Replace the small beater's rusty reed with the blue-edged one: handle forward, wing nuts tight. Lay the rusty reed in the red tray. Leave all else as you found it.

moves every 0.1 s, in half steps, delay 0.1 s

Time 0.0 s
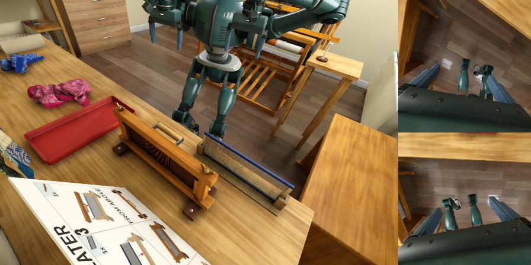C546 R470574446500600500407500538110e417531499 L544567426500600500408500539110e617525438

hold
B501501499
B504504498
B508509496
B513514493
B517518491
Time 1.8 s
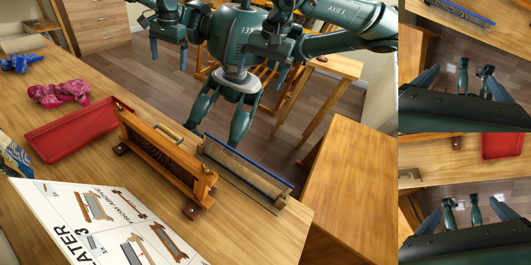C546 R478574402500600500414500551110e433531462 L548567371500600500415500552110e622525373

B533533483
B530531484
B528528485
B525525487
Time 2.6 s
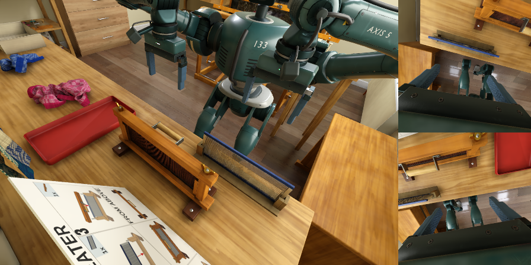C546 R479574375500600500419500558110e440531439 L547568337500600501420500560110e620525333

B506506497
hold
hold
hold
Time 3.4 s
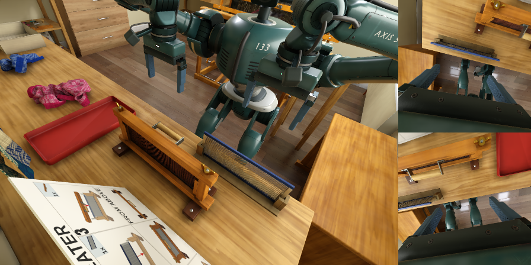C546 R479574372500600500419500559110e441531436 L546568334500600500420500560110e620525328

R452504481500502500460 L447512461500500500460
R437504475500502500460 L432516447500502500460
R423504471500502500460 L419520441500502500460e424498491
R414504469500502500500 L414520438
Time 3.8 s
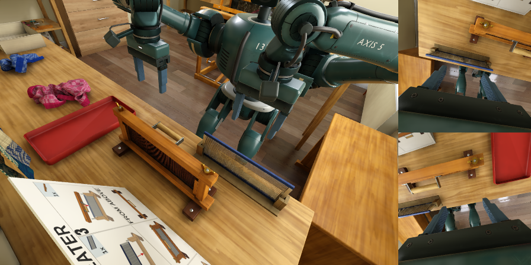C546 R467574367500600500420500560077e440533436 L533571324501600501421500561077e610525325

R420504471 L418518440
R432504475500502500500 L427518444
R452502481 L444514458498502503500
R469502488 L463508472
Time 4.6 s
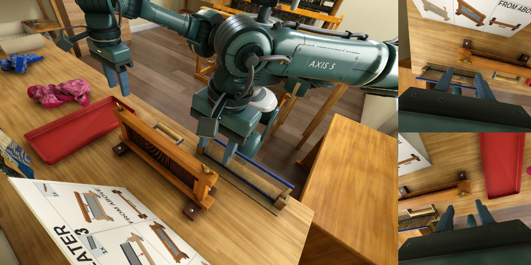C546 R448575360501600500421501561050e439537433 L513575309500600500421500562050e587528324

hold
R481518496500500503500 L481518496e479502502
R461536492 L460538494e458508505
R451550490 L449552493500500497500e449522503
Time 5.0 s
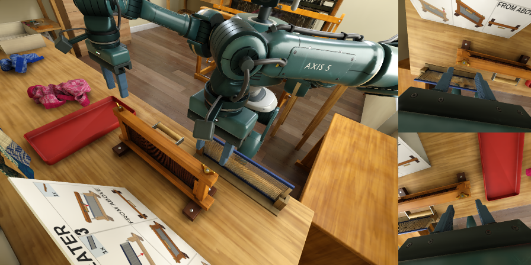C546 R446578359499600500421499561050e439537433 L511578308500600500421500562050e585528324

R452552491 L453556494e450530502
R470546494e496516499 L469552495e470526498
R488538496 L487542498e491518496
R502520497 L502522497
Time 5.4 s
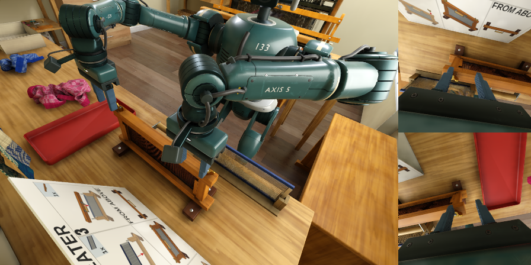C546 R438588357500600500421499561050e438542432 L502589307501600500421501562050e575534324

R512508496 L512508496
R528500502 L526500501
R538498512 L536498511
R534498529 L535498527
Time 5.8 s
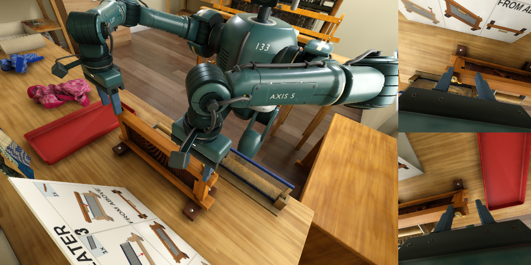C546 R441590357499600500421499562050e438543432 L506591307500600499421501562050e578534323

R529498542 L527498541
R507496542 L509496543
R484498533 L486498534
R469500517 L469500517
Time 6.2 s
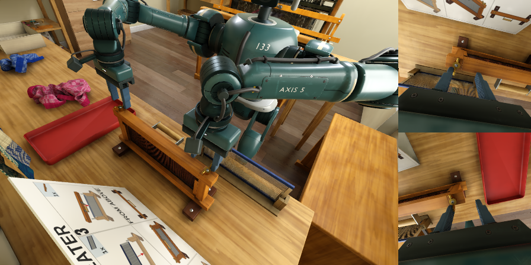C546 R445590365499600500421500561051e436542439 L509591314501600499421501562051e584533322

R458500500 L459500503502500501500e460498511
R459500479 L459500481
R464500460 L466500462
R490502454 L488502455
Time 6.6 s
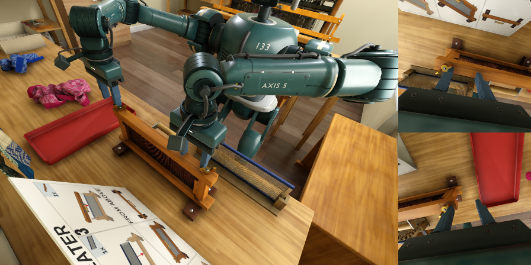C546 R438589364500600500421500561050e435543439 L502591314501600500421500561050e577533324

R510500461499502502500 L510500461
R529498479 L528500478
R539500493 L539500493
R543500515 L541500514
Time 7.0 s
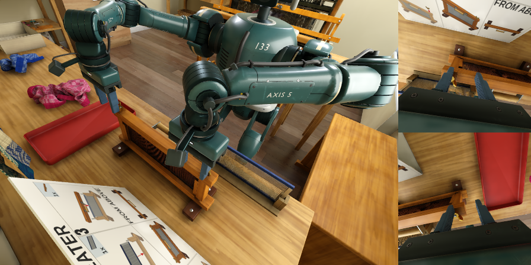C546 R440589358499600500422499562050e437543433 L504591307500600500421500561050e577535323

R537498538 L537500538
R515498545e490492539 L515498545e518486503
R495500538 L496498541
R476500524 L476498527
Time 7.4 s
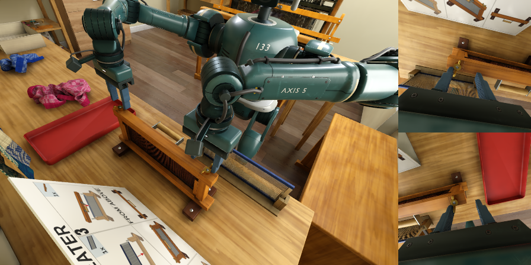C546 R445589364499600500421499562051e436542438 L510591314500600500421500561051e584533322

R461500510 L461498510
R458500487 L456500489
R461500468 L462500471
R479502456 L481502457
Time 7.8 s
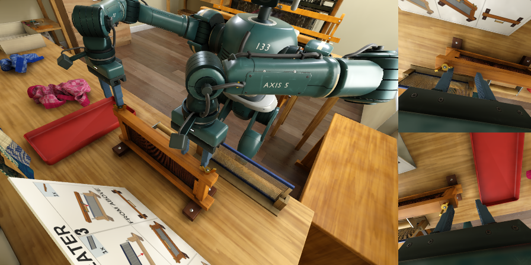C546 R438589365500600500421500561050e435543440 L503590314501600500421501561051e578533324

R501500457 L501500457
R522498472 L521500471
R536500486 L535500485e535492492
R543500505 L543500505e545486492
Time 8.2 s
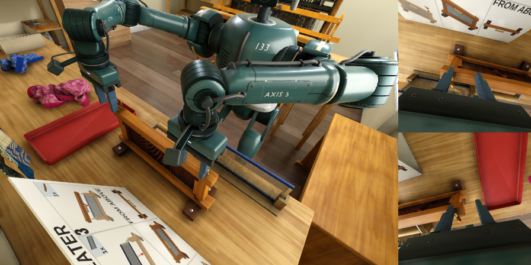C546 R439589358499600500422499562050e438543433 L503590308500600500421500561050e576535323

R542500527 L541500529e542488493
R523498543 L525498542e526488498
R503498544 L503498544
R481498531 L481500531
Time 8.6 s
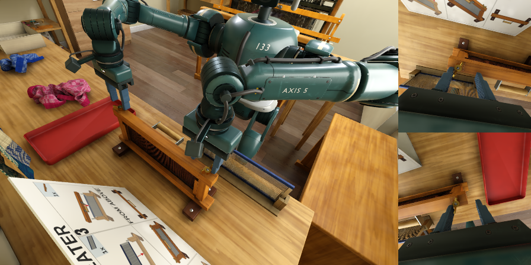C546 R445589364499600500421499562050e436542437 L510590313500600500421500562051e584532322

R469500517 L467500516
R458500497 L460500499
R460500477 L459500479
R471500458 L470500459
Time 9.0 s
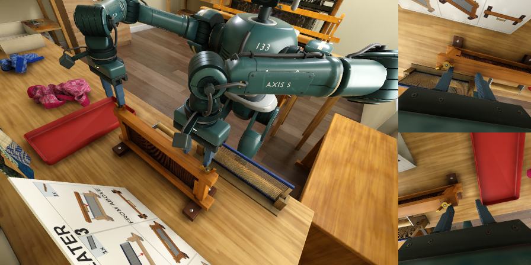C546 R439589366500600500421500561050e435543440 L504590315500600500421500561050e579533324

R492502455 L492502455
R512500465 L515500464
R532500476 L529500479
R541500497 L538500498
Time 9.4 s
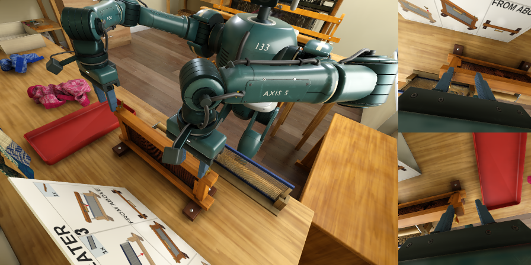C546 R438589358499600500421499562050e437543433 L503590308500600500421500561050e576535324

R543500518 L543500518e543484494
R533500540 L533498540
R512500545 L512498545
R489500536e490496535 L491500538
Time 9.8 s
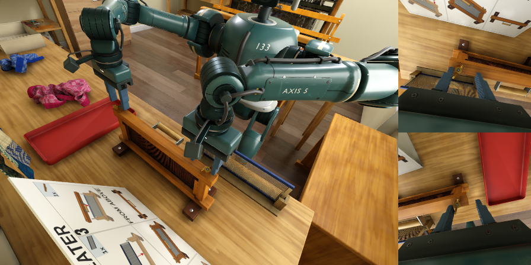C546 R445589363499600500421499562050e436543436 L510590312500600500421500562051e584533322

R472498522 L473500525
R461498504 L461498507
R457500485 L456498489
R465502466 L465498466
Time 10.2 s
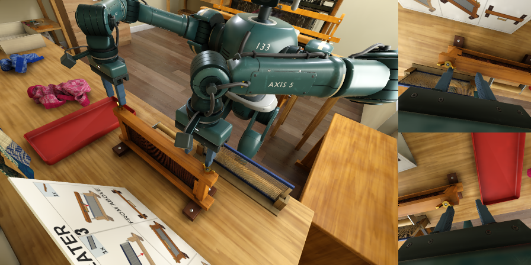C546 R440588366500600500421500561050e435542441 L505590316501600500421501561050e580532324

R483502454 L484502457
R506500460 L504500459
R525498471 L523502470
R537500489 L537500489e537492492
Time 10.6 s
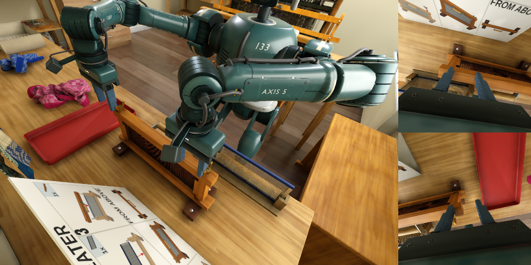C546 R438588359499600501421499562050e437543434 L502590308500600501421500561050e575535324

R544500507 L544500507e545486492
R539500532 L539500532e539488496
R522498538500500500494 L524498536500500500494
R512500501 L512502501
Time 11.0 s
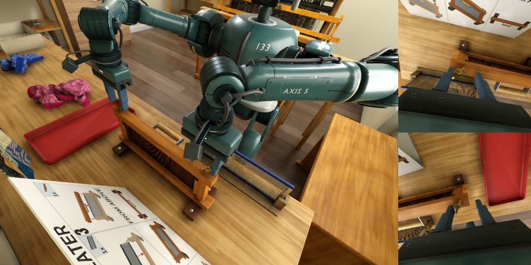C546 R445588362499600500421499562050e437542435 L510590311500600500421500562049e583533322

R509500462501500498480 L508500464500500500483
R507504466 L507504466
L502504487
R500502500 L500502500
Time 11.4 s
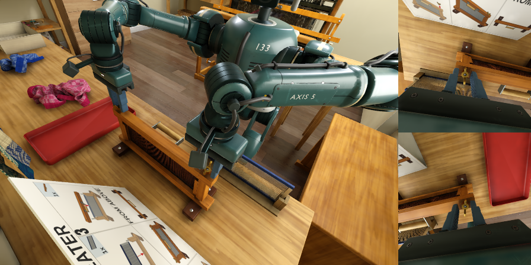C546 R447589357499600501421499562028e438542431 L512590307500600500421500562028e585534322

R500502500
L500502500
hold
hold
hold
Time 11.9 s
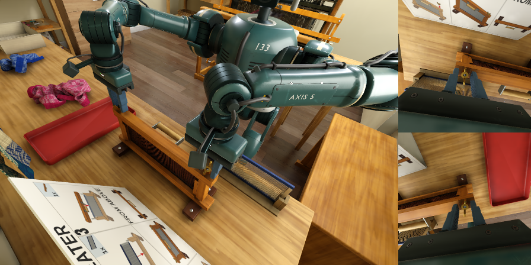C546 R447589357499600500421499562028e438543431 L511590307500600500421500562028e585534322

R500500500500500500472 L500500500500500500472
hold
hold
hold
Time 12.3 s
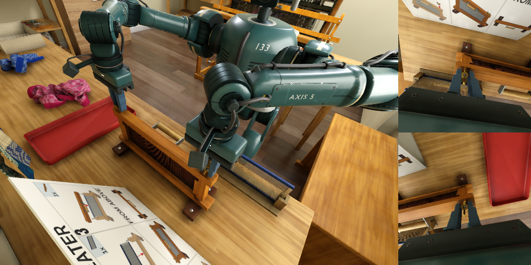C546 R447589357499600500421499562015e438543432 L511590307500600500421500562015e585534322

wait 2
R500494500 L500494500
R500484500 L500484500
R501474498 L500474500
R501468498e507478500 L500468500
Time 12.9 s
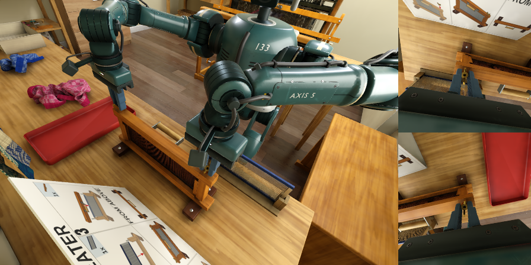C546 R447588357500600500421499562014e438542431 L511589307500600500421500562015e585533322

R508466510 L510466492
R521466529 L529466476
R539486549 L553484456e541496494
R555518568 L572512438e557510489
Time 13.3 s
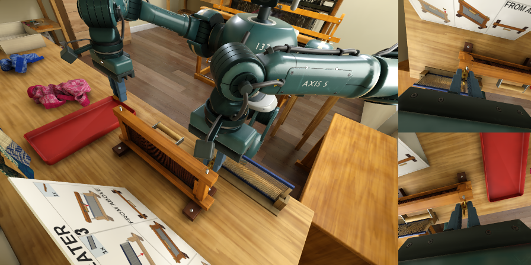C546 R449580360499600500421499562014e439538434 L514582305500600500421500562015e587531323

R553556567 L572550438e559530482
R539590549 L555588453e545544480
R525614530 L536614469e530548482
R517622521 L525622478e518546485
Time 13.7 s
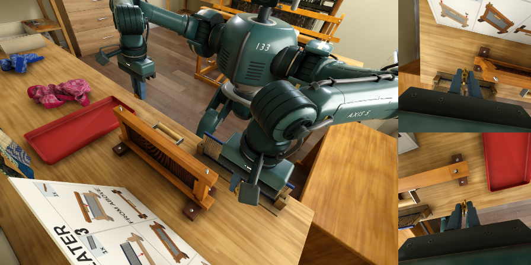C546 R459591373499600500421499562014e434542444 L528591293500600500421500562015e599536319

R515620518498498499500 L519620484e509546487
R513614516 L518618485500500500500e504550488
R510600514 L514606488e501546491
R506580509 L509584491e499536494
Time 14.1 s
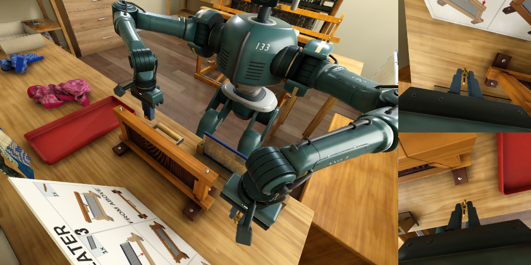C546 R462617377500600500421500561014e432552445 L533618289501600500421500562015e601547316

R504558505 L505558496e493524495
R503540502 L501540498
R500522500 L500522500
L500510500
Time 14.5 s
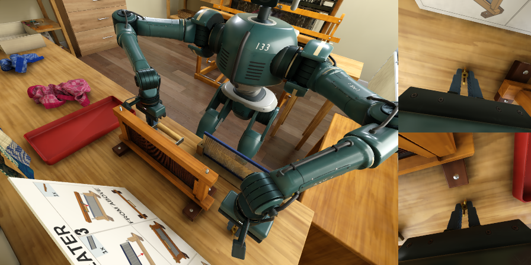C546 R464631379500600500421500561014e431558444 L534632288500600500421500562015e600553315

R500506500
hold
hold
R500506500501500498512 L500506500500500500511
hold
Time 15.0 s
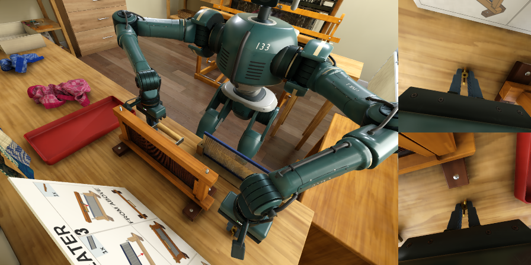C546 R464632379499600499421500561014e431558444 L534633288500600500421500562015e600554315

L500502500
hold
R498494499 L500496500
R498488499 L500490500
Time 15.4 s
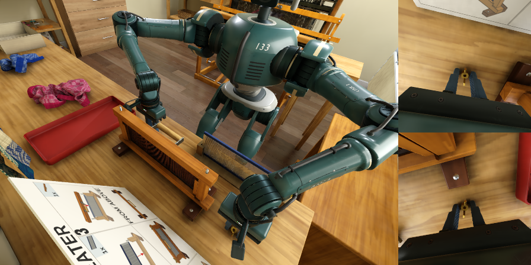C546 R464632379500600500421500561026e431559444 L535633288500600500421500562026e600554315

R500480500 L500480500
R500472500 L500472500
R498462499500504500512 L498454503500506500540
R497452500501512498500 L494428505500516500540
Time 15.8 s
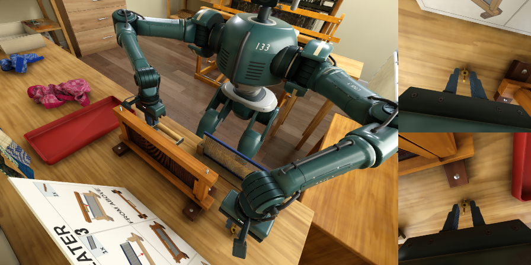C546 R463628378500600500421500561026e431557445 L535630288500600500421500562026e601552315

R497446500501522496500 L490406510500528500540e504460508
R493444500500532493500 L486392512500540500540e500454510
R491444499501538488500 L483386517501548498532e492454511
R491440499501544488500 L480384518501552498500e486456512
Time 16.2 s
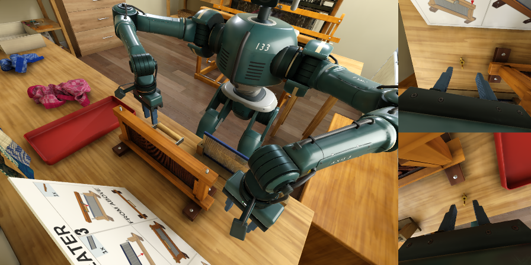C546 R463617379503600500431502573038e431553447 L533610290500600500435500576059e602544317

R491436499502546490500 L472390527500554500500e478456514
R490434498501546488500 L460404540500556500500
R488434499501548488500 L442428555500558500500
R488434499502548487500 L426456568498558499500
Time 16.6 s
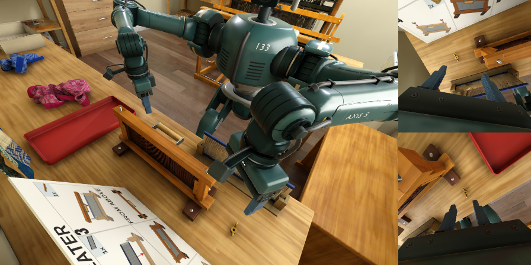C546 R461603378512599498460507592038e431549451 L526587296500600500471500596082e597535320

R487438498502548487500e504476515 L417480576500554497500
R482442497501548488500 L412494580501552498500e423490519
R478446497502546490500 L411504582500552500500e421494523
R473452496502546490500 L411508582499550502500e421502525
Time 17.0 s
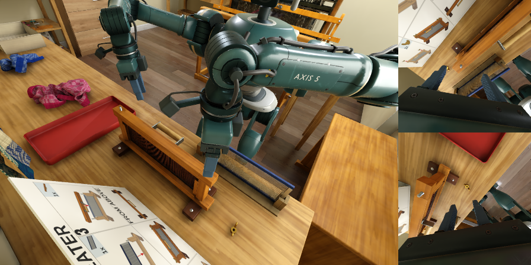C546 R457589378520598493497507600038e432544455 L509580312501600500513500599082e582532323

R466462496501546488500 L412514580502548501500e418508530
R459472496501546488500 L417518576502546501500e418512533
R452484496501544488500 L430526566500540500500e432516531
R452494496501540491500 L448538549499530502500e448518522
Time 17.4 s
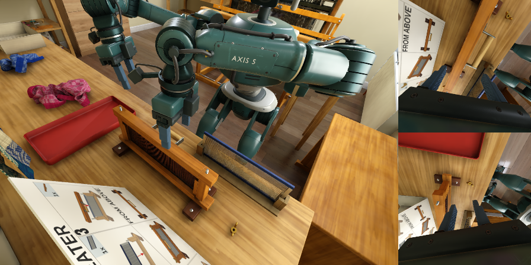C546 R450580377525596487532505595038e432542458 L489583329501600500548500588082e564533330

R456498496500532493500 L468544529499518502500
R462500498501526496500 L488550511500508500500
R470500498501520496500 L497548500
R480500498501514496500 L501538498
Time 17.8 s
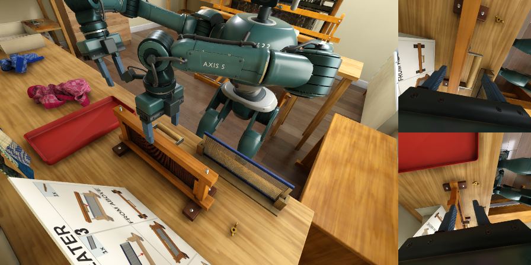C546 R441579376527594481555501583038e432543460 L482592336501600500562500579082e556538332

R488500499501508498500 L501524498
R496502499500504500500
L500502500
R500500500
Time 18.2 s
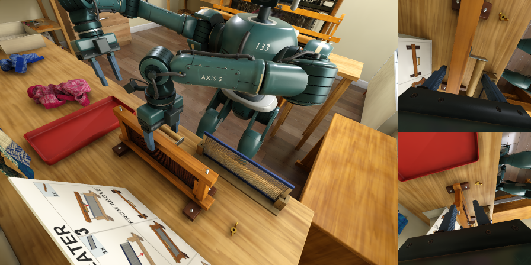C546 R437579376527594479561500579038e432543460 L482598336501600500561500579082e556541331

hold
L500498500499502502488
L500498500500502503500
L500500500502502501460
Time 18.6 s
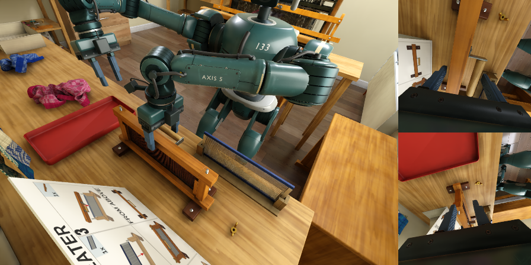C546 R437579376527594479561500579038e432543460 L482598336500600499562501578076e557541331

L500502500500502500460
L500502500500500500460
L500502500500500500490
L500494500500500500490
L500484500500500500490
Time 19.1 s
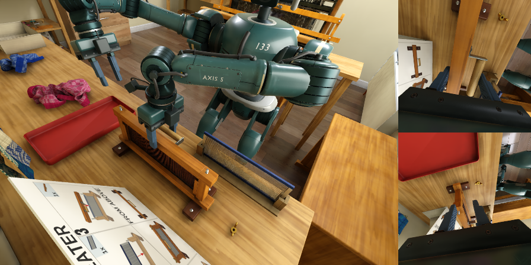C546 R437579376527594479561500579038e432543460 L482598336499600500563500578063e557541331

L500470500
L500460500
L500454500e499472512
L500454500e499474512
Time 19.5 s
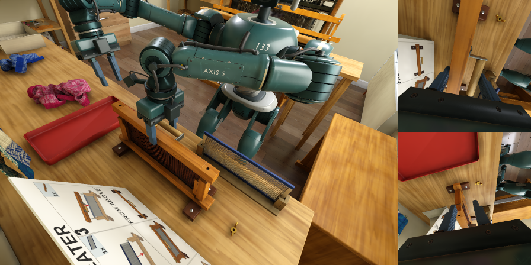C546 R437579376527594479561500579038e432543460 L482593336499600500563500578063e557539331

R507502493500500500490 L510456492
R522504479 L530462475
R541508458 L552472453
R559512436 L575488435e572494463
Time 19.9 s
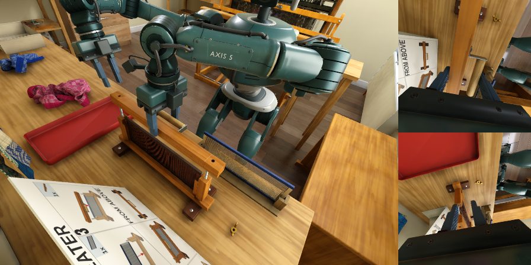C546 R440580374527594479561500579028e432543459 L484583334499600500563501578063e560534332

R572516421 L586496426e584498461
R580518414 L588498423e586502465
R584518412 L587498424e581506471
R585518413 L587498424e579508477
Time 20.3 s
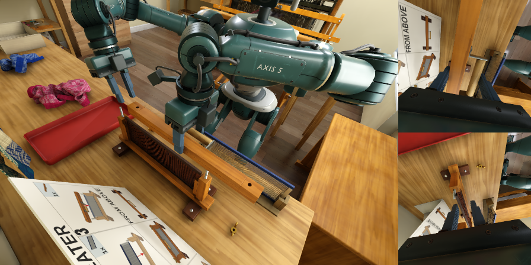C546 R455583358527594479561500579028e434541444 L502582318499600500563501578063e577534324

R584518412 L587498424e576510482
R584518412 L589498425e572510487
R573524424 L589498425e567510491
R553532445 L587498424e562512495
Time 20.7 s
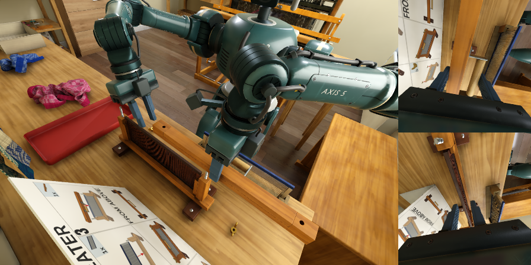C546 R473587339527594480561499579028e443541423 L522582302499600500563500578063e595536320

R531540466 L587498424e560512498
R512546486 L587498424e552512500
R501546498 L583498426e543510501
R499538502 L576498436
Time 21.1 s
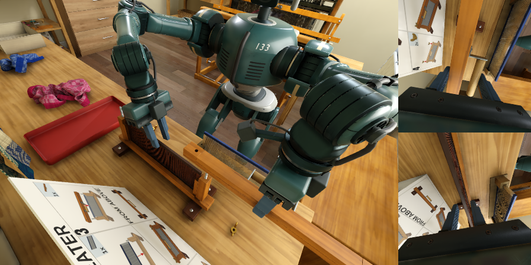C546 R482596330527594480561500579028e448544415 L541582286499600500563500578063e608539319

R497524500500500500472 L561498448
R500510500 L544498462
R500502500 L525498478
L510498492
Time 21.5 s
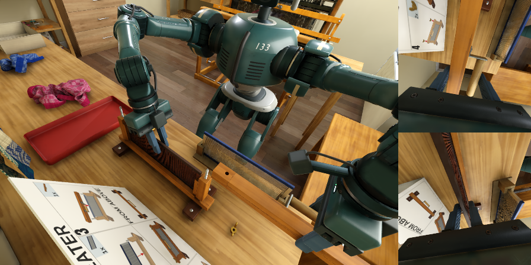C546 R482601330527594479561500579015e447547414 L555582274499600500563500578063e613541319

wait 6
L499498502
hold
hold
hold
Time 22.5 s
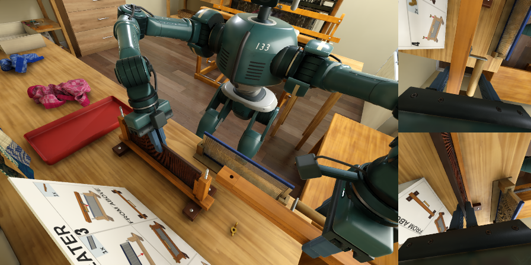C546 R482601330527594479561500579008e447547414 L556581273499600500563500578063e614541319

R500486500
R500468500
R501446498 L500498500
R500432500
R500426500
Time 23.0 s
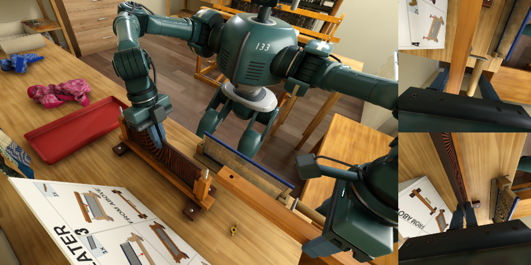C546 R482595330527594480561500579008e448544415 L556581273499600500563500578063e614541319

R501424498
R501422498e518462498
R500420500500502500500e520460499
R494410501501514496500e518460503
